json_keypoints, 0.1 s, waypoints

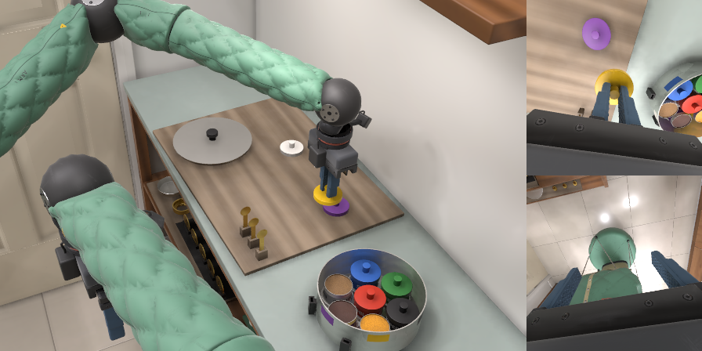R 348 -101 261, 0 0 -100, 0 -100 0, 110. L 853 91 133, 0 0 -100, 1 -100 0, 14. Base. Camera 283 -725 975, 35 69 -63, 89 -45 1
{"right": {"points": [348.5, -100.4, 380.6, 348.2, -35.5, 260.5, 348.2, -165.5, 260.7]}, "left": {"points": [853.3, 90.3, 253.4, 852.8, 73.6, 133.4, 852.6, 107.6, 133.4]}, "base": [0.0, 0.0, 0.000]}

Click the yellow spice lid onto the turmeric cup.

{"right": {"points": [348.8, -100.2, 380.6, 348.6, -35.3, 260.5, 348.7, -165.3, 260.7]}, "left": {"points": [835.5, -6.4, 252.9, 835.4, -16.7, 132.9, 835.3, 3.4, 132.9]}, "base": [-0.3, -0.3, 0.000]}
